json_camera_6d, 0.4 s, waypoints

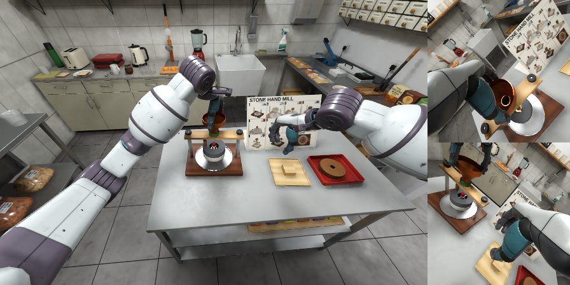R 266 6 639, 0 73 69, -28 -66 70, 55, tips 21 20 153, 34 95 154, 9 96 155. L 2 -104 698, -3 74 68, -30 64 -71, 94, tips 22 -2 154, 34 -117 155, 9 -116 155. Base. Head 1 44. Camera 689, 0 -72 -69
{"right": {"position": [0.266, 0.006, 0.639], "rotation": [-0.961, 0.192, -0.200, -0.277, -0.661, 0.697], "gripper": 0.055, "thumb": [0.021, 0.020, 0.153], "index": [0.034, 0.095, 0.154], "middle": [0.009, 0.096, 0.155]}, "left": {"position": [0.002, -0.104, 0.698], "rotation": [0.953, 0.223, -0.207, -0.303, 0.639, -0.707], "gripper": 0.094, "thumb": [0.022, -0.002, 0.154], "index": [0.034, -0.117, 0.155], "middle": [0.009, -0.116, 0.155]}, "base": [0.000, 0.000, 0.000], "head": [0.009, 0.767]}

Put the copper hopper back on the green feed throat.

{"right": {"position": [0.266, 0.006, 0.639], "rotation": [-0.961, 0.193, -0.199, -0.277, -0.661, 0.698], "gripper": 0.055, "thumb": [0.021, 0.020, 0.153], "index": [0.034, 0.095, 0.154], "middle": [0.009, 0.096, 0.155]}, "left": {"position": [0.003, -0.099, 0.697], "rotation": [0.953, 0.229, -0.200, -0.303, 0.658, -0.689], "gripper": 0.079, "thumb": [0.021, -0.029, 0.154], "index": [0.033, -0.109, 0.157], "middle": [0.009, -0.100, 0.154]}, "base": [0.000, 0.000, 0.000], "head": [0.009, 0.766]}
